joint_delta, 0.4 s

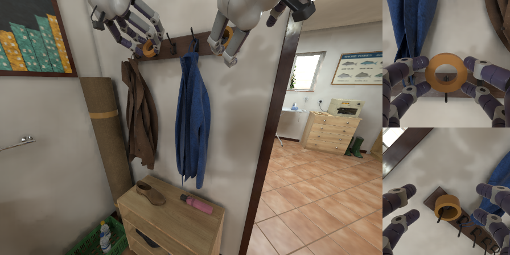R joints 158 25 -100 107 -103 95 130, 632 -176 989, 93 -27 -22, 3 69 -72, 119, tips 30 -72 234, 29 73 234, -29 72 234, -29 -72 234. L joints 146 33 -102 76 -67 63 111, 813 173 1005, 75 -41 -51, 47 88 -1, 68, tips 30 46 234, 29 -47 234, -29 -46 233, -29 46 233. Torso joints 567. Camera 164 -1 854, 94 -1 -34, -1 -100 0

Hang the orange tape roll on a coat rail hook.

R500501501502499499500501t500500500i500500500m500500500r500500500 L471407526325513507421485t500487497i500519496m500517496r500484497
